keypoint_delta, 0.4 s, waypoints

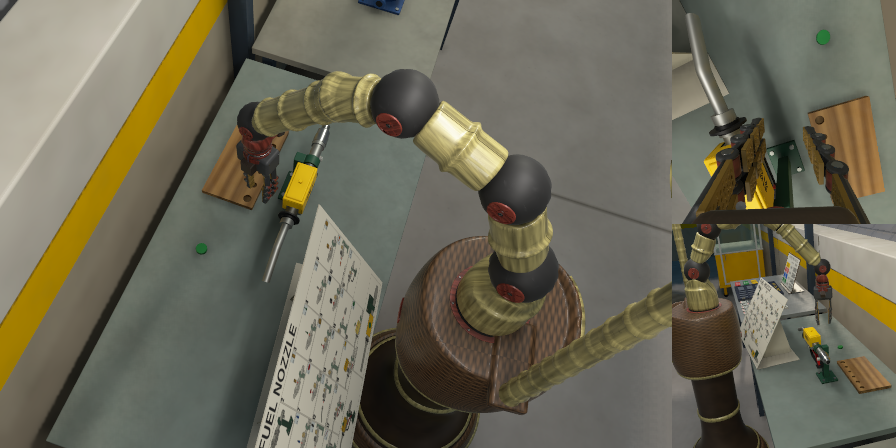R -72 1308 765, 0 100 0, -83 0 55, 46. Base. Camera 1556, 8 89 45, 100 -9 0

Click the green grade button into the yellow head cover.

R385617453486500486511500513 B500500500
